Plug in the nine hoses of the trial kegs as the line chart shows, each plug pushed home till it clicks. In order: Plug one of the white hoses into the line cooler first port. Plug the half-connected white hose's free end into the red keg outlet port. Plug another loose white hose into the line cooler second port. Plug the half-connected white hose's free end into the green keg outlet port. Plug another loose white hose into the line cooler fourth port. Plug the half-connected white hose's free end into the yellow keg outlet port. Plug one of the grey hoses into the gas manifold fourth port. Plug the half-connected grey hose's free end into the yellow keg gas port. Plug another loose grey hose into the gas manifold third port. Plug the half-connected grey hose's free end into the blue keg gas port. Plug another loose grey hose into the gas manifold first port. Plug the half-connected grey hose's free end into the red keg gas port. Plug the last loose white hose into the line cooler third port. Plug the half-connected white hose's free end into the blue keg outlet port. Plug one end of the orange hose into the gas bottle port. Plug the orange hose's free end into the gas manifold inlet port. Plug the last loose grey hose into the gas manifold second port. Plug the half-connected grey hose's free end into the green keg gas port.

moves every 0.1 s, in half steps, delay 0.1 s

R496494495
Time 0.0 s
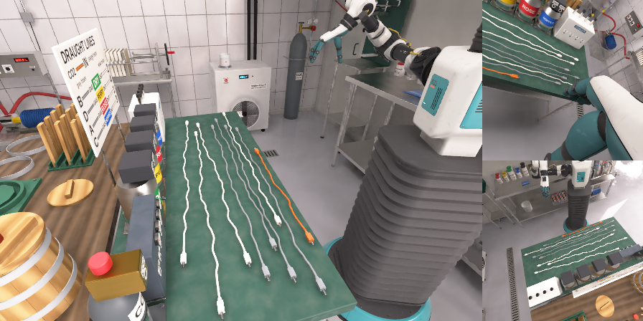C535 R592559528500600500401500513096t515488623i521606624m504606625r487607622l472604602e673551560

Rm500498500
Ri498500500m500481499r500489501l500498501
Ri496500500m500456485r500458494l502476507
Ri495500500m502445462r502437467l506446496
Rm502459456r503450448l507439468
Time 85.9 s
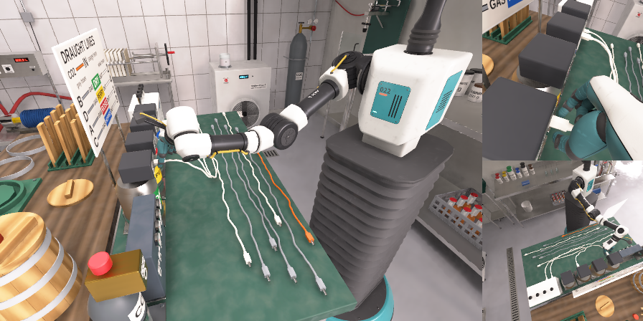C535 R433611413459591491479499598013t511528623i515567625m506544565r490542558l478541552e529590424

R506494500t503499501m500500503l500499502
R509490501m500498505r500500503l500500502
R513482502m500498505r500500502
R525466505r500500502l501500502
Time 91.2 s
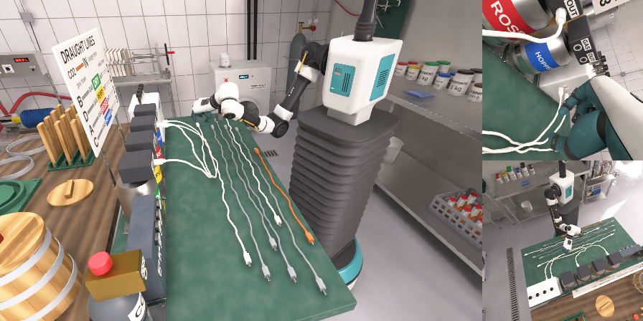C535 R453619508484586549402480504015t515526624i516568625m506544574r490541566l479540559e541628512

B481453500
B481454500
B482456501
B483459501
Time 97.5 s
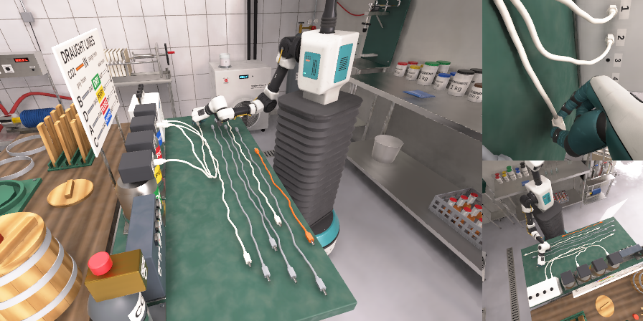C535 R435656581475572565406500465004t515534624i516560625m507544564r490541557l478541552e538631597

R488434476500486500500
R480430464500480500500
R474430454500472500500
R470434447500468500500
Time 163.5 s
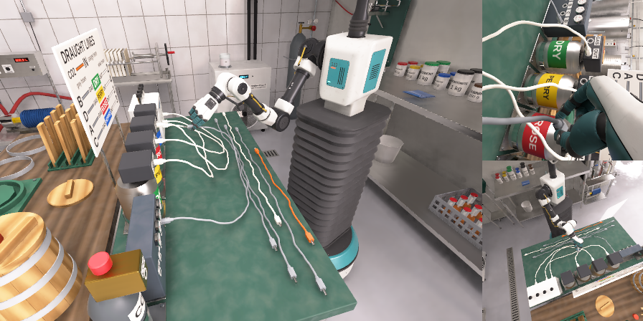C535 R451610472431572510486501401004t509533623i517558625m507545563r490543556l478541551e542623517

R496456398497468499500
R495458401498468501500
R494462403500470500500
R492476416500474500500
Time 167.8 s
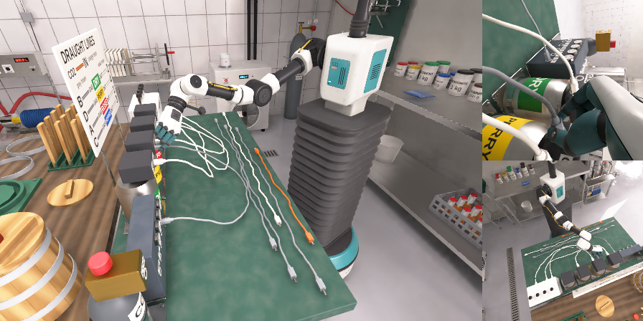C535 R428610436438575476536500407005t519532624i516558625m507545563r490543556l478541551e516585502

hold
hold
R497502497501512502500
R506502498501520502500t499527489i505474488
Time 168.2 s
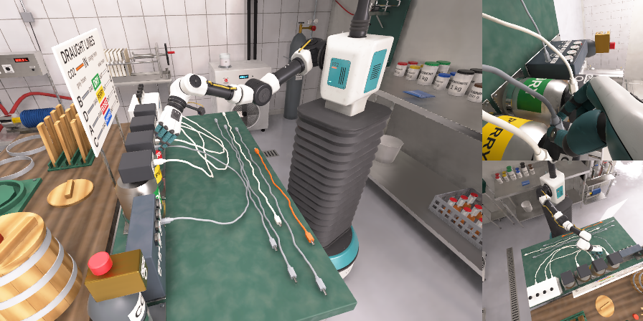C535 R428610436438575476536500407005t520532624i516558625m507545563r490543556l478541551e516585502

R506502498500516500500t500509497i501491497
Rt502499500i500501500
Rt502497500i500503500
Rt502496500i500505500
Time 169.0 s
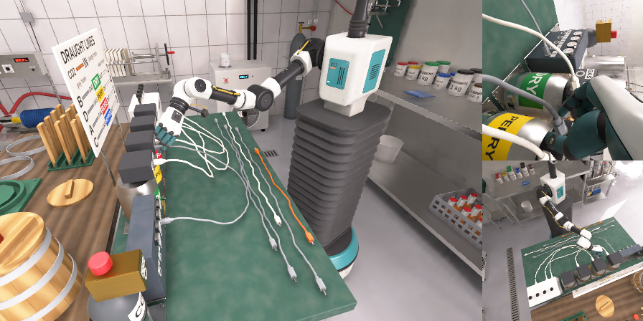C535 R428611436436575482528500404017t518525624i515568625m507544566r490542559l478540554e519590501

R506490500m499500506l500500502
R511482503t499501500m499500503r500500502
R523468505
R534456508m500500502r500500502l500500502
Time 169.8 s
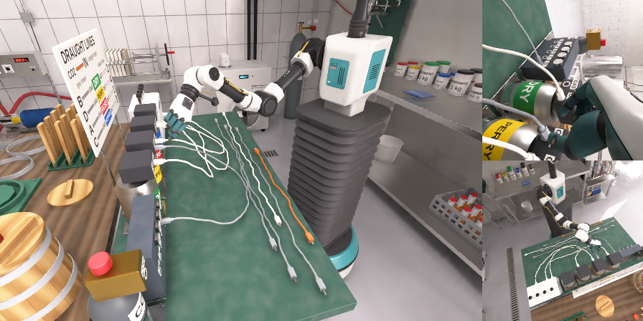C535 R440600440436575482526499403015t515526624i515568625m506543574r490541565l478540559e524597502

R544500566489522478500r500499501
R539520567488524475500
R536538566488526475500l500499500
R535546564488526475500
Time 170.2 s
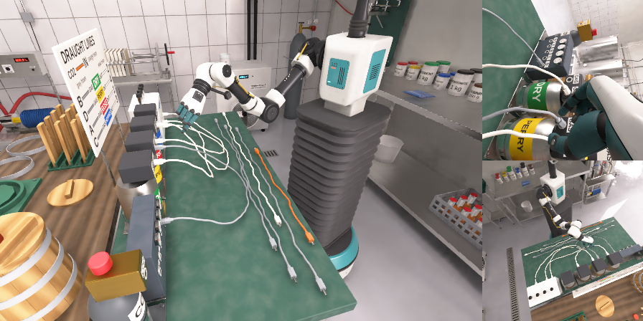C535 R449601453446582485509488401016t515525624i515568625m506543574r490540566l479540559e527608510

R535550562486526475500
R535548562486526477500
R535552564488526476500
R535550562488526476500
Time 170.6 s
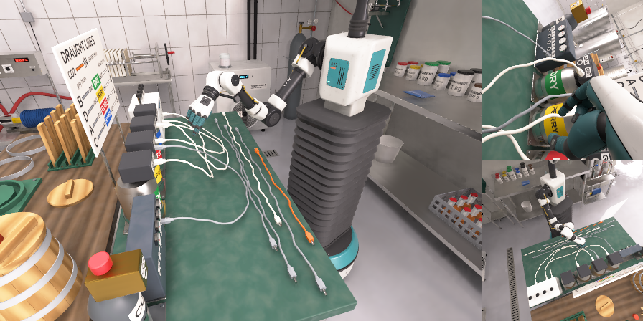C535 R456613467458589486488478403016t515525624i515568625m506543574r490540566l479539559e533619524

R535550562486526475500
R535550562486526475500
R532548561488524476500
R530544555489522478500
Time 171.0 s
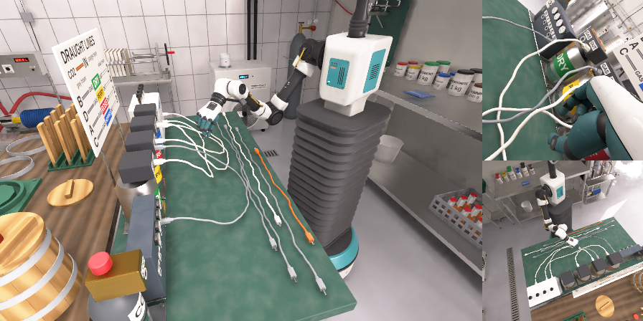C535 R463624480471594483466473410016t515525624i515568625m506543574r490540566l479539559e539626544

R523530539491516486500
R516520524495512491500
R509506510498506494500
R505502503
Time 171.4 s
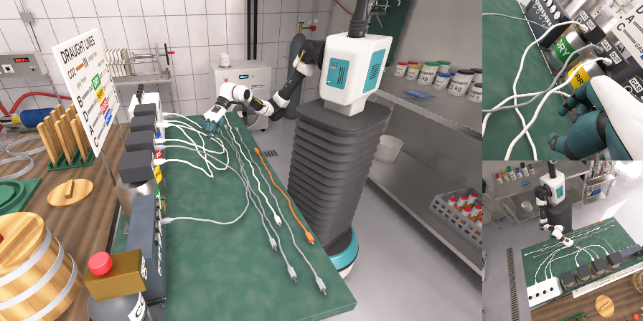C535 R468631488479596481453473416016t515525624i515568625m506543574r490540566l479539559e544628559

hold
hold
hold
R500496500
hold
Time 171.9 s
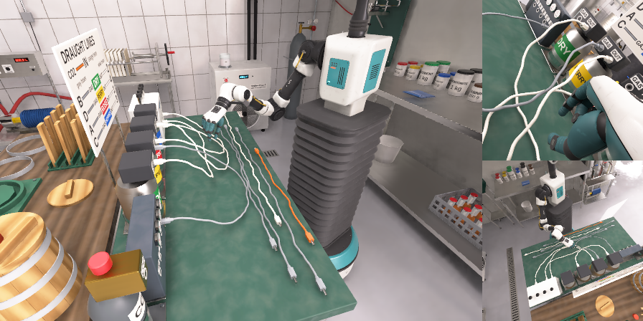C535 R468631488479596481453473416016t515525624i515568625m506543574r490540566l479539559e544628560

hold
hold
B501502500
B502507500
R501498497 B504515500
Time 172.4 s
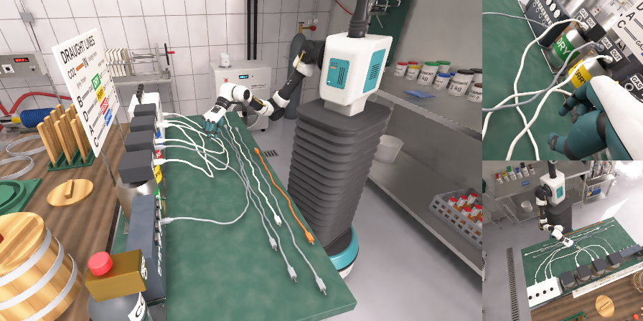C535 R467631488479596481453473416016t515525624i515568625m506543574r490540566l479539559e544627560

B507523499
R504496492 B510531499
B512538499
B514545499
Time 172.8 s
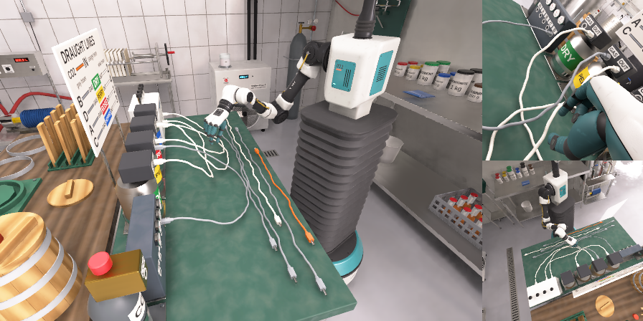C535 R471631477479596481453473416016t515525624i515568625m506543574r490540566l479539559e548628550

B516551499
B517556499
B519560498
B520564498
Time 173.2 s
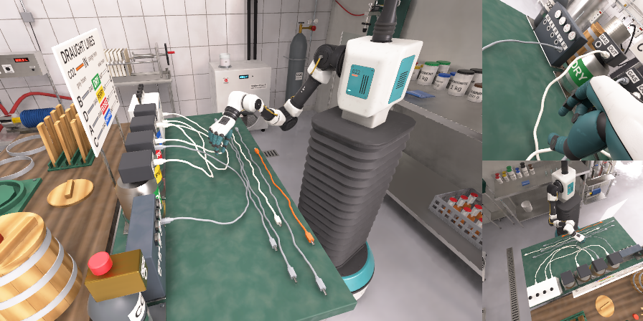C535 R479631456479596481453473416016t515525624i515568625m506543574r490540566l479539559e555628530

B521567499
B521570499
B522570498
B522570498
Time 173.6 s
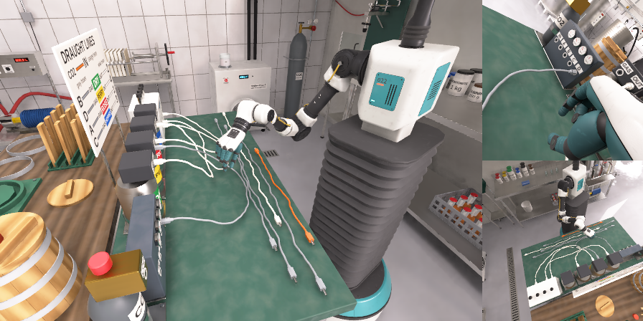C535 R489631429479596481452473416016t515525624i515568625m506543574r490540566l479539559e565627503

B521569498
B520567498
B520563499
B518559499
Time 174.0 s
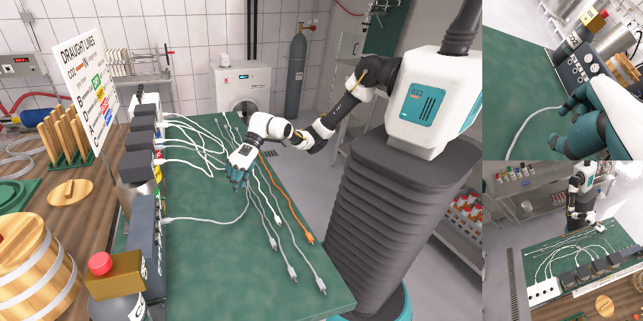C535 R498631401479596482452473417016t515525624i515568625m506543574r490540566l479539559e575627475

B517556499
B515549499
B514543499
B511536499
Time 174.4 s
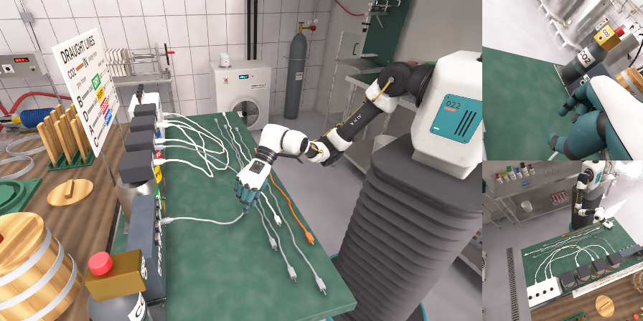C535 R506631379479596482451473417016t515525624i515568625m506543574r490540566l479539559e583627452

B509529499
B507522499
B504514499
hold
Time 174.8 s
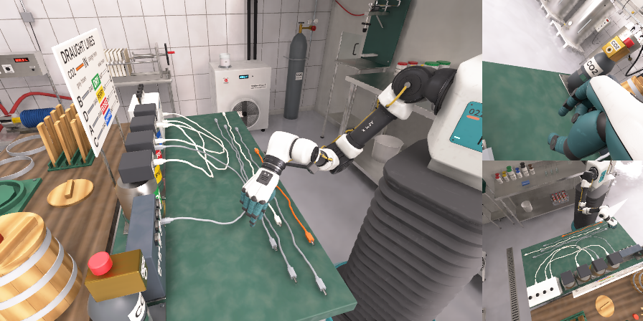C535 R509631368479596482451473417016t515525624i515568625m506543574r490540566l479539559e587627440

hold
hold
hold
hold
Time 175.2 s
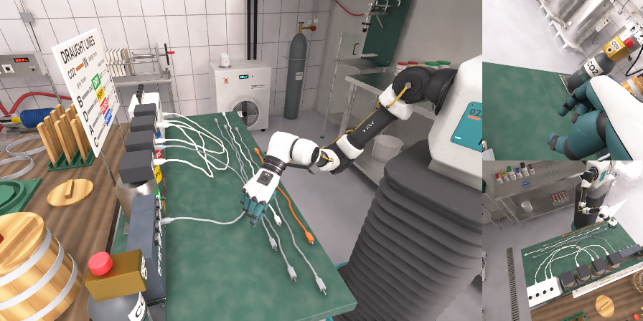C535 R509631368479596481451473417016t515525624i515568625m506543574r490540566l479539559e588627439

hold
hold
hold
hold
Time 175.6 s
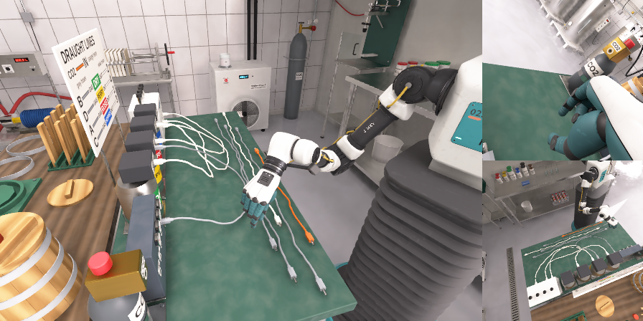C535 R510631368479596482451473417016t515525624i515568625m506543574r490540566l479539559e588627438

R504498501499504498500
R505500503496506493500
R509504508492512488500
R511508515491518484500
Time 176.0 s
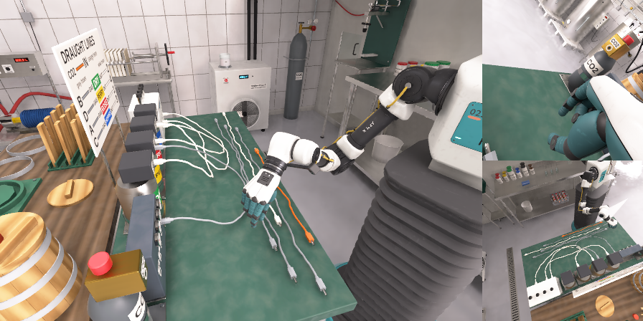C535 R510631368481596480448473419016t515525624i515568625m506543574r490540566l479539559e588627438

R514510518488524481500
R514510518486524477500
R514512518486524477500
R512512517486524477500
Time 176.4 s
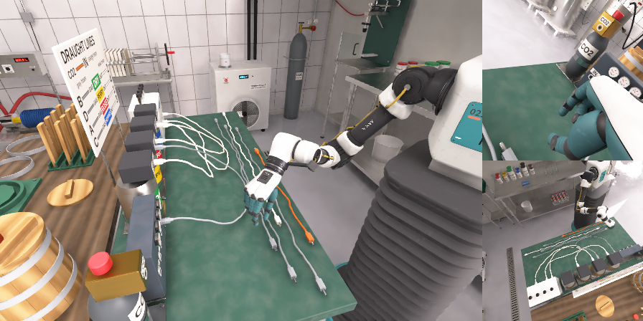C535 R513634372492596474432476431016t515525624i515568625m506543574r490540566l479539559e590626445

R512512517486526477500
R514512518486526477500
R514512518487524479500
R514512518486524477500
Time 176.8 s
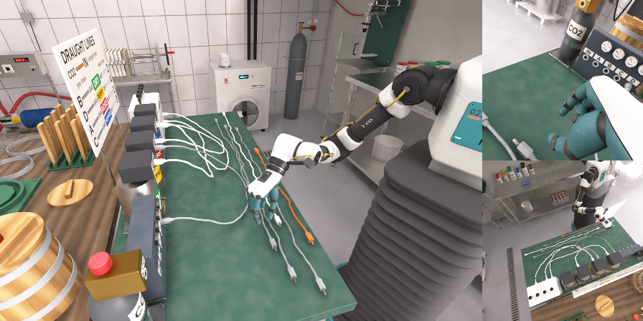C535 R516637376502594465417482448016t515525624i515568625m506543574r490540566l479539559e593625453

R514512518486524477500
R514514518486524477500
R512512519487524479500
R511512515489522480500
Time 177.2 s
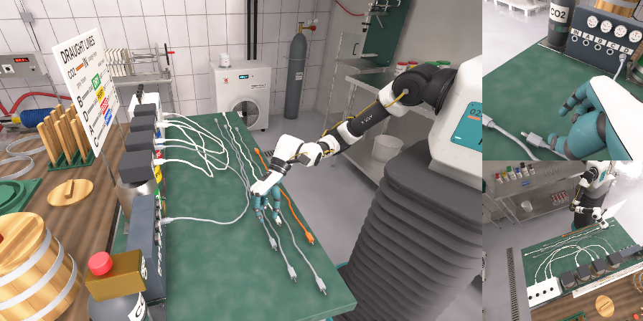C535 R519640379510588454407493464016t515525624i515568625m506543574r490540566l479539559e595621461

R510508511493516485500
R508504506495510491500
hold
hold
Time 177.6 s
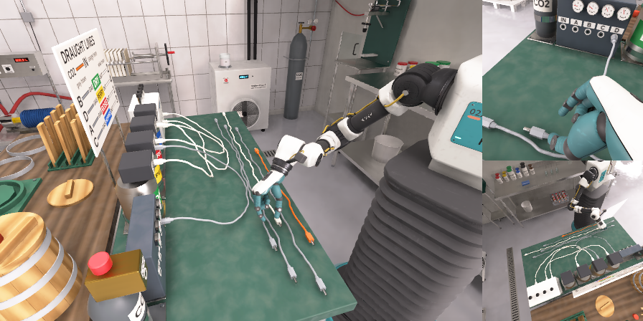C535 R520642382513585449403500474016t515525624i515568625m506543574r490540566l479539559e596619466

R501498497500500500500
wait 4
R501498497
hold
hold
R502512493t500505500i500495500
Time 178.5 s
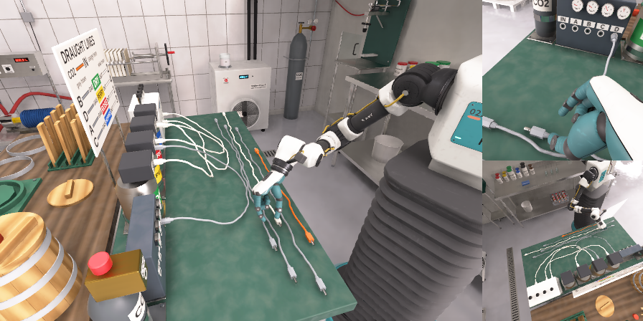C535 R520642382513585449403500475016t515525624i515568625m506543574r490540566l479539559e597619466

R503528491
R502546487500498500500t500505500i501494500
R501556485t500504500i501495500
R502556487500498500500t499504500i500496500
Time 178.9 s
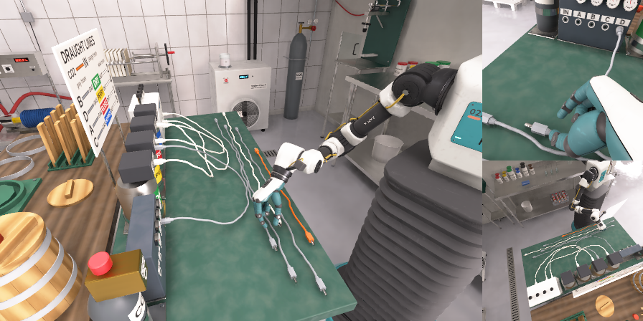C535 R521649380514585449404500474008t515530624i516563626m506543574r490540566l479539559e600623461

R501546491t500501500
R501532497t501507498i501492498m500500499r500500499
R501518497t501510497i502489496m500500498r500500498l501500498
R503506497t500506498i501495498l500501499
